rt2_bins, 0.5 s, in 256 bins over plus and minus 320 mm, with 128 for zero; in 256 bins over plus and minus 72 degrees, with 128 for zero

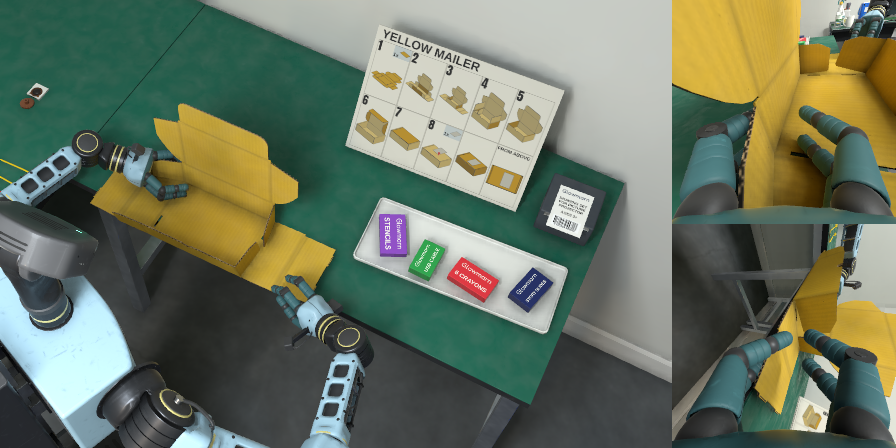R 465 -86 30, 3 92 -40, 1 40 92, 11, tips 19 1 126, 19 28 131, -19 29 131, -19 -30 131. L 478 277 32, 58 -78 -25, -81 -57 -12, 30, tips 19 23 131, 19 -24 131, -19 -23 131, -19 24 131. Base. Camera -66 -714 1692, 37 35 -86, 74 -68 4

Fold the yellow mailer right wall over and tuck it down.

0 123 139 157 140 129 163 230 128 128 128 128 128 128 128 128 128 128 129 128 128 128 128 128 128 128 220 128 128 128 128 128 128 128 128 128 128 128 128 128 128 128
